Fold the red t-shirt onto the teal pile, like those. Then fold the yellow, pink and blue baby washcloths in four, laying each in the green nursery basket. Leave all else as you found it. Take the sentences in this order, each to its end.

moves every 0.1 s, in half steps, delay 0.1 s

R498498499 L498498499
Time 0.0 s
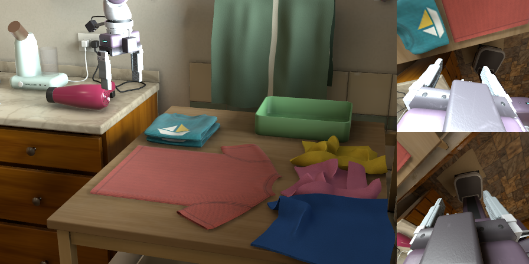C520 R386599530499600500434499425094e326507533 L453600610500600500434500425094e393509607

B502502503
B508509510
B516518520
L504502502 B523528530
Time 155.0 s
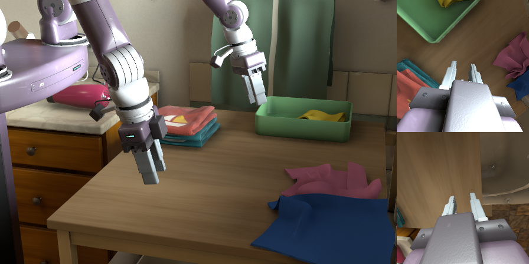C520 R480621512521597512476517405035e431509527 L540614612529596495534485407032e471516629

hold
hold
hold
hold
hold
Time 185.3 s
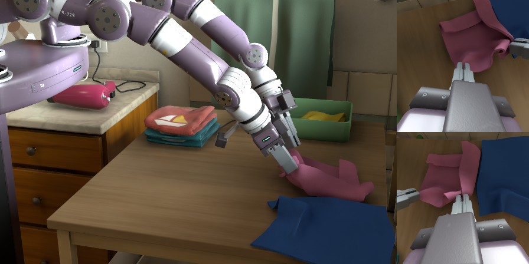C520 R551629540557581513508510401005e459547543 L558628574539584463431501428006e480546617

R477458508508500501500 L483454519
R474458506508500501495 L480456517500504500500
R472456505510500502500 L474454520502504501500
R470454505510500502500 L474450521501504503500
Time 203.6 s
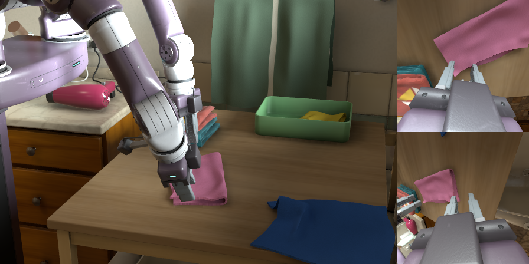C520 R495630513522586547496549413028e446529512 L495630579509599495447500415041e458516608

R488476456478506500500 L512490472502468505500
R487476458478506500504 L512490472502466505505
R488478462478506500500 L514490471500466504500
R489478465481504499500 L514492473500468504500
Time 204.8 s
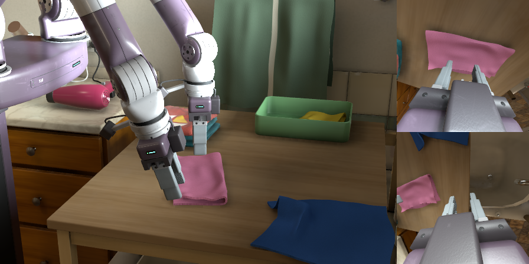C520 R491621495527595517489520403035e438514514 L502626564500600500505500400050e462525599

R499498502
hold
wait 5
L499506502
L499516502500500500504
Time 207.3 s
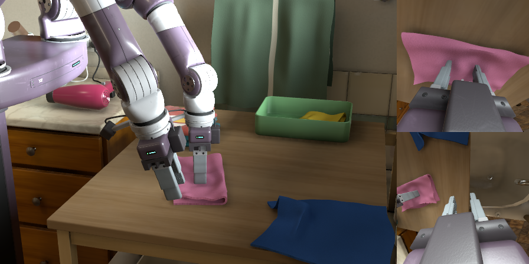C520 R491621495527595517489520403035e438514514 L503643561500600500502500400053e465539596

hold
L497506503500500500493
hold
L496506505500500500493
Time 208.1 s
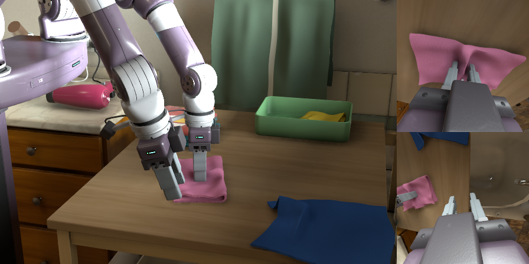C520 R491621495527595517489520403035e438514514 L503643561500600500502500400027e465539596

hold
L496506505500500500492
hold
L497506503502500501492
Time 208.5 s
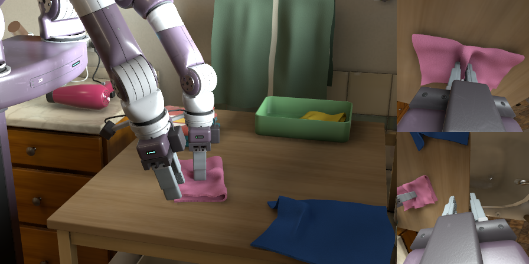C520 R490621495527595517489520403035e438514514 L503643561501600499502499400015e465538596

hold
L497506503500500500494
L497506503499500502494
L497506503499500502494
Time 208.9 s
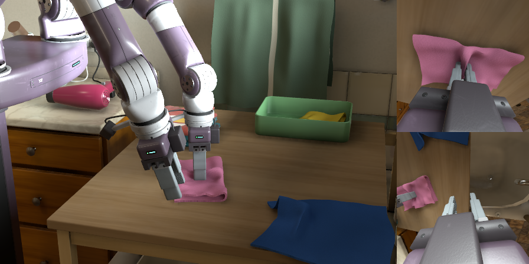C520 R491621495527595517489520403035e438514514 L503643561501600500502500400012e465539596

hold
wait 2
L497496503
L498484504
L498472504
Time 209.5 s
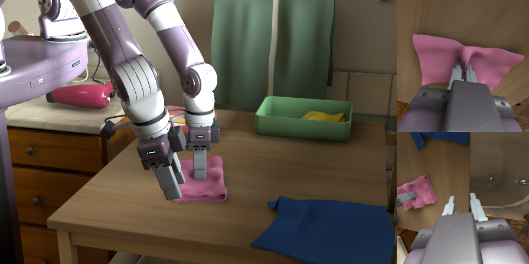C520 R491621495527595517489520403035e438514514 L502642561501600499502499400012e465538596

L498464504502498501500
L500458504
L501454503500498500500
L500452504
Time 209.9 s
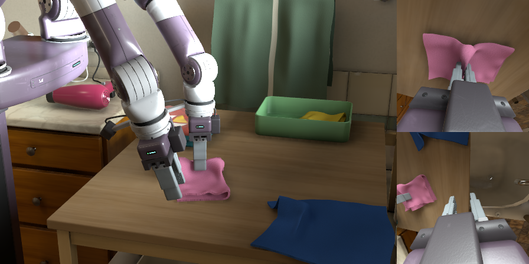C520 R491621495527595517489520403035e438514514 L503636561500600500503500400010e464533597

L503452503500498500500
L503452503500496500500
L503454503
L503458503500496500500
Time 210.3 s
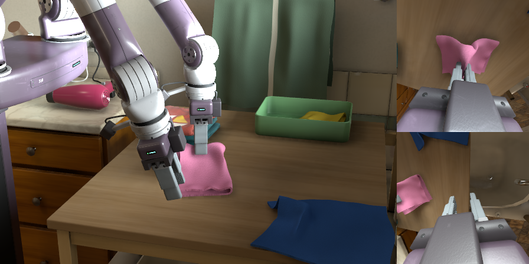C520 R491621495526595517489520403035e438514514 L503626562501600500504500400010e463525598

L504462506
L507462509500494500500e497490512
L511466515498490499500e499490519
L520466526496486498500e503484523
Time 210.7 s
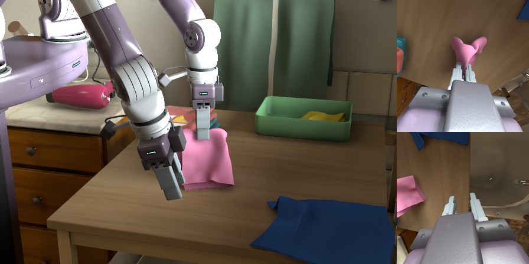C520 R491621495527595517489520403035e438514514 L504618562501600500507499400010e462521600

L527464533494482498500e506476526
L532466542493478495500e508476534
L537468546492476494500e506476537
L540466549492474492500e506476537
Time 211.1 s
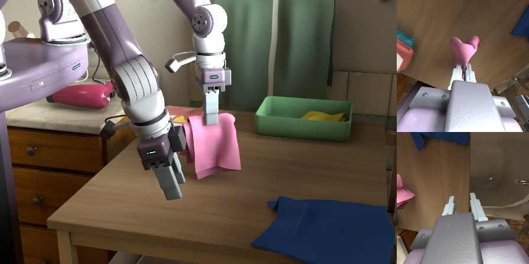C520 R491621495526595517489520403035e438514514 L510611569503600496520495402010e462516607

L542468555492470492500e505476539
L544470555491470490500e505480539
L544472555491470490500e503482538
L542472555493472491500e503486534
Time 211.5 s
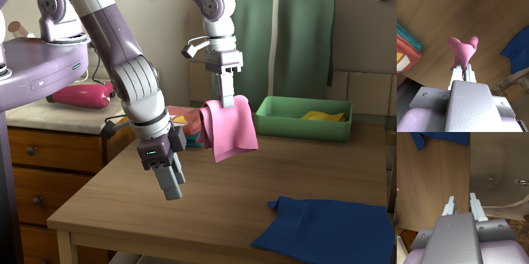C520 R491621495527595517489520403035e438514514 L519604579510599490539487409010e463510615

L539476551495472491500e505488530
L536478548495474491500e504490526
L530482541495478491500e503492523
L524486532497484492500e502496516
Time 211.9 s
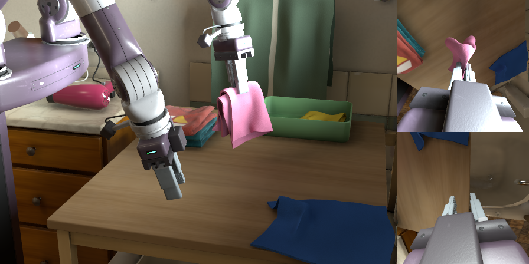C520 R491621495527595517489520403035e438514514 L528599590519597488556479419010e463507622

L516490524498488495500e501498507
L507494514e501500503
Le503502499
hold
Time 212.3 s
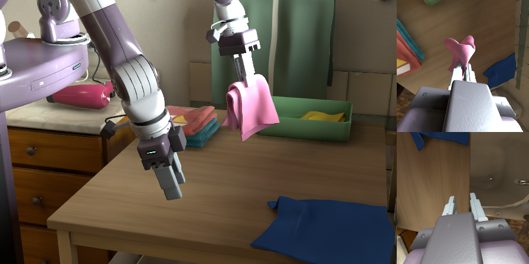C520 R491621495527595517489520403035e438514514 L532597595523596488562476425010e464506624

hold
L499498502500498500500
hold
hold
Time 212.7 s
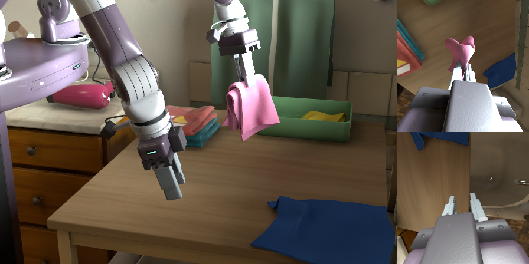C520 R491621495527595517489520403035e438514514 L532597595523596488562476425010e464506624

L497500501
hold
L504498510499496497500
L518496525495492496500
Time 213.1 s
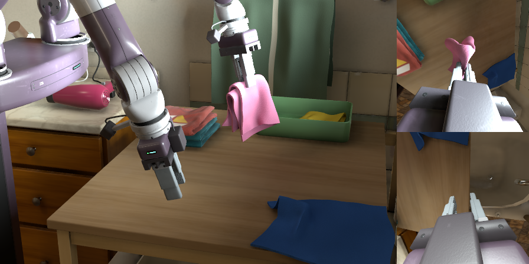C520 R491621495527595517489520403035e438514514 L532597595524596488562476426010e464507624

L529496538493488495500
L539496547492484494500
L544496551491482492500
L548494557491482492500
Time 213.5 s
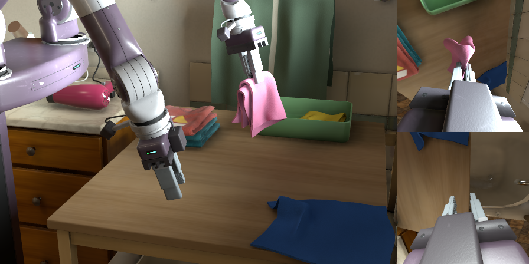C520 R491621495527595517489520403035e438514514 L540597603528595486568470433010e466507628

L550494560491480490500
L551496563489480489500
L555496565489480489500
L556496563490480487500
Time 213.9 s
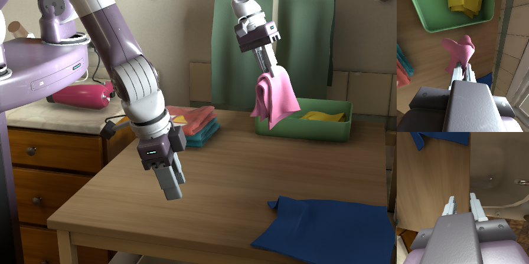C520 R491621495527595517489520403035e438514514 L551597616536592483574461446010e470510635

L554496562490480487500
L551496559492482488500
L548496555492484488500
L546496550494486489500
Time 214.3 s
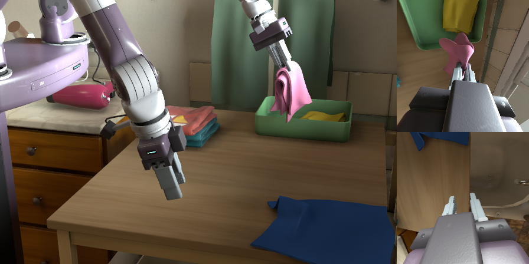C520 R491621495527595517489520403035e438514514 L563596628546587483577451459010e474514641

L543498547494488489500
L541502541493488491500
L539504541493490491500
L539506541493492491500
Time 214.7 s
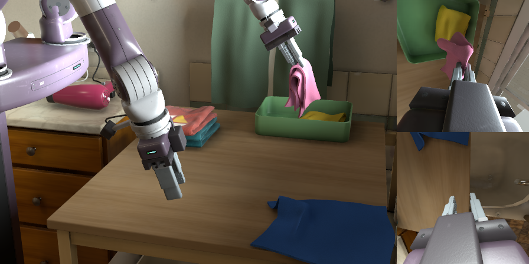C520 R491621495527595517489520403035e438514514 L573597638553583483577444469010e478520646

L539508541493492491500
L538510538495492491495
L534512532495494491500
L532512527495494491500
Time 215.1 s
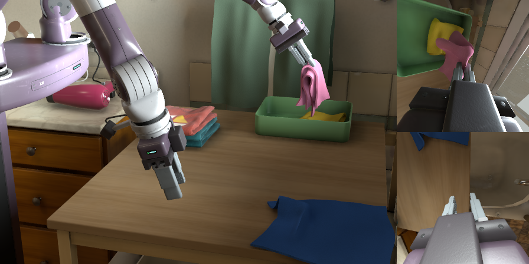C520 R491621495527595517489520403035e438514514 L581599646558579482575439475008e482528651

L526512522496496490500
L518512514497496492500
L512514507499498493500
L509516504
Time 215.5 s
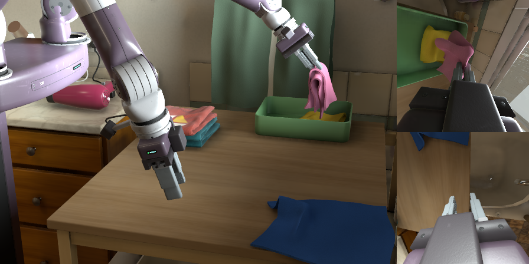C520 R491621495527595517489520403035e438514514 L587602650563576482573435479008e485535654

L504520502498500495500
L504520500498500495500
L502518501
L500512500499500497500
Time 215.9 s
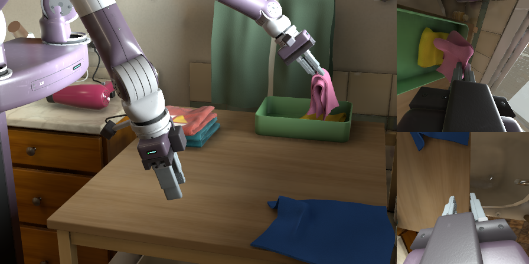C520 R491621495526595517489520403035e438514514 L589607650565574481571433479008e486540654

L498508499499500497500
hold
hold
hold
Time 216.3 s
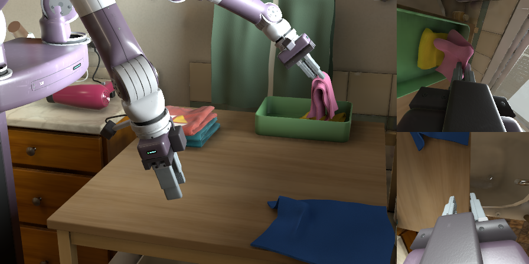C520 R491621495526595517489520403035e438514514 L589609650565573481570432479008e486543654

hold
hold
L496496498
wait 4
L503500497499500497500
